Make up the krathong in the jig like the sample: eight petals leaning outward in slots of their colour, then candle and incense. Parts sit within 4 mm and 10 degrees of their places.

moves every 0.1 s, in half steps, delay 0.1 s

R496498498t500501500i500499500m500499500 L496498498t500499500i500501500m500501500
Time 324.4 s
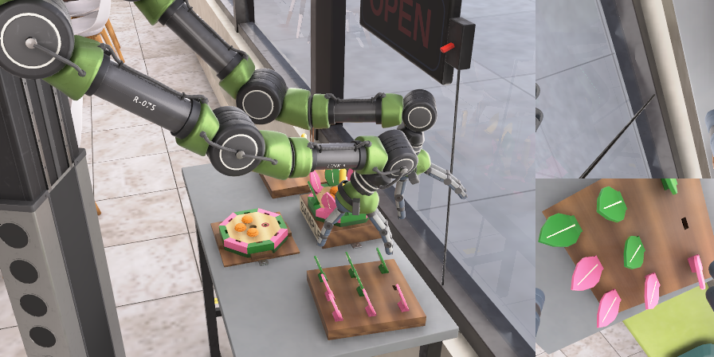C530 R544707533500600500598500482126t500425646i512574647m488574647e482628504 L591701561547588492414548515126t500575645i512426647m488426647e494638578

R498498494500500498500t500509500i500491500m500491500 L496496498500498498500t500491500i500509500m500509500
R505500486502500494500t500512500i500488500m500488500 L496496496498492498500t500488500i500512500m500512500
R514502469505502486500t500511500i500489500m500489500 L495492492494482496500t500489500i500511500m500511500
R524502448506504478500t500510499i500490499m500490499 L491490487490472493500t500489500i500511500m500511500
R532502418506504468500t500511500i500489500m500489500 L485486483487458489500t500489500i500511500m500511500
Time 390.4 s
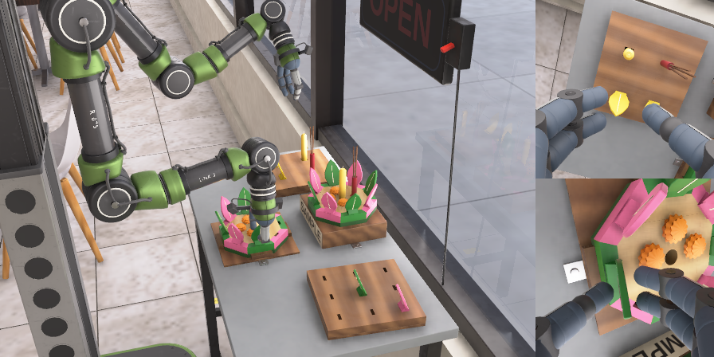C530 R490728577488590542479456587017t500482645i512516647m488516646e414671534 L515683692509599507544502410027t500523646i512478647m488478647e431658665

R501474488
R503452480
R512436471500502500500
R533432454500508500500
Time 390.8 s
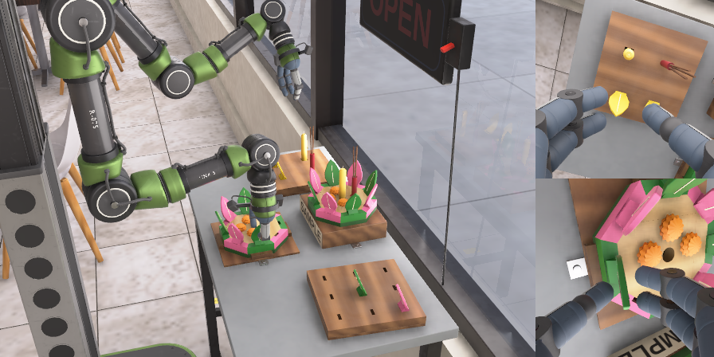C530 R491724576488590542479456587017t500482646i512517647m488517646e413671534 L515683692509599507544502410027t500523646i512478647m488478647e431658665

R557444440500518500500
R582464424500540500500
R598482417500560500500
R605496413500578500500
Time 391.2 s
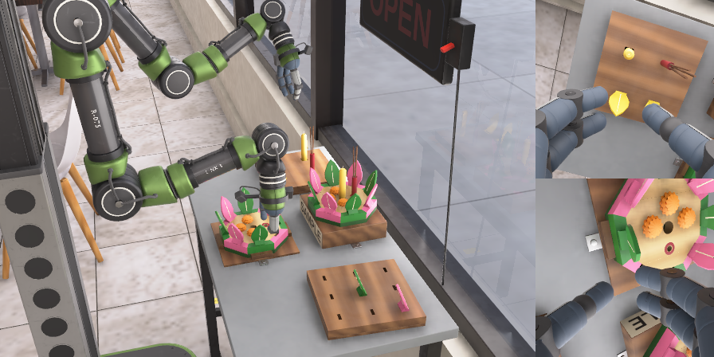C530 R499715567493590543488456589017t500482646i512517647m488517646e419671536 L515683692509599507544502410027t500523646i512478647m488478647e431658665

R604502415500586498500
R602504417498590498500
R602504419498592498500
R604504419498592500500
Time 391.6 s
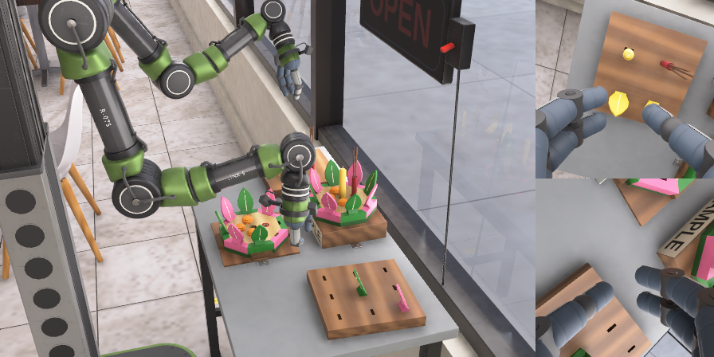C530 R518715552514590542531456584017t500482646i512517647m488517646e430670536 L515683692509599507544502410027t500523646i512478647m488478647e431658665

R604506419500592498500
R604506419498592500500
R604506421498592500500
R608504420498584500500
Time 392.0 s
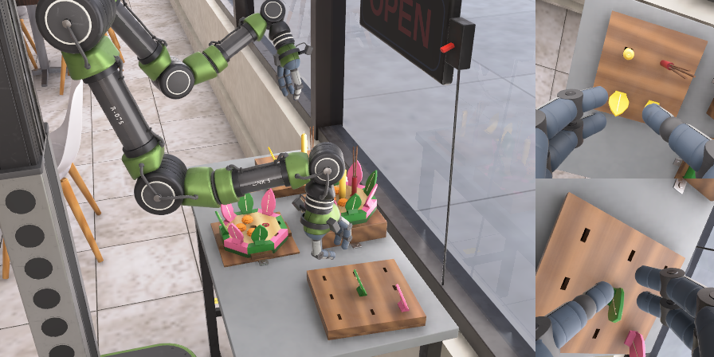C530 R536716538534590528570456556017t500482646i512517647m488517646e443666534 L515683692509599507544502410027t500523646i512478647m488478647e431658665

R608506420500572500500
R600508425500552500500
R583512436500532500500
R555514454498516498500
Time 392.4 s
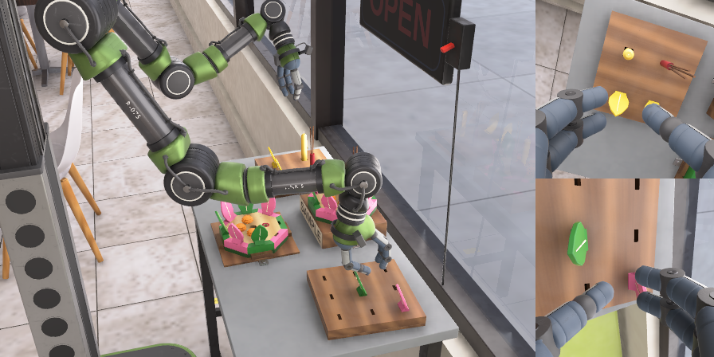C530 R555717524542590511588457521017t500482646i512517647m488517646e461659530 L515683691509599507544502410027t500523646i512478647m488478647e431658665

R532514472
R513510487
hold
R500498500500500500500
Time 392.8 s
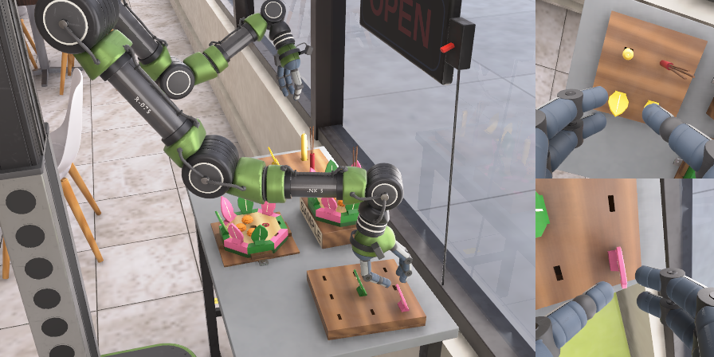C530 R563720518543590507589456515017t500482646i512517647m488517646e469653527 L515683691509599507544502410027t500523646i512478647m488478647e430658665

hold
hold
R498500500
R500508502
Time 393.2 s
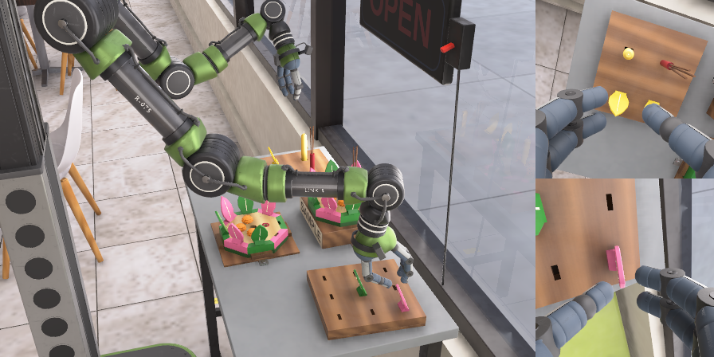C530 R563720518543590507589456515017t500482646i512517647m488517646e469653527 L515683691509599507544502410027t500523646i512478647m488478647e430658665

R504518502
R512536503
R518548503t500505500i500496500m500496500
R518546503i500495500
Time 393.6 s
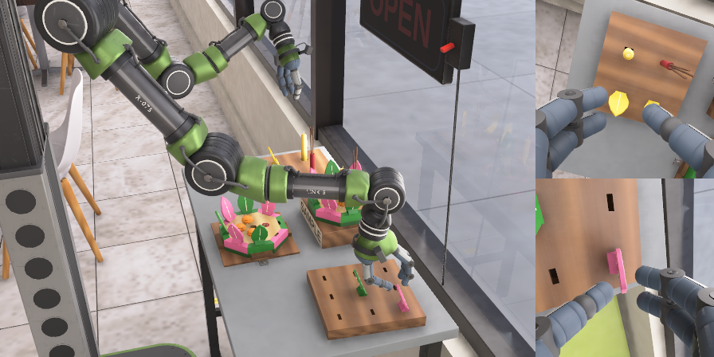C530 R564723518543590507589456515017t500482646i512517647m488517646e471652527 L515683691509599507544502410027t500523646i512478647m488478647e430658665

R512536503t500505500m500496500
Rt500506500i500495500m500495500
R500506500t500505500i500495500
Rt500505500i500495500m500495500
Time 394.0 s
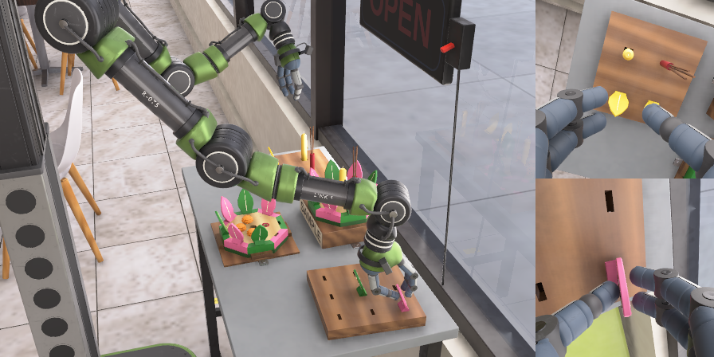C530 R567730519543590507589456515007t500488646i512512647m488512646e476647527 L515683691509599507544502410027t500523646i512478647m488478647e430658665

Rt500501500i500495500m500495500
Rt500503498i500498499m500499499
Rt500507497i500496498m500497498
Rt500512495i500494497m500494497
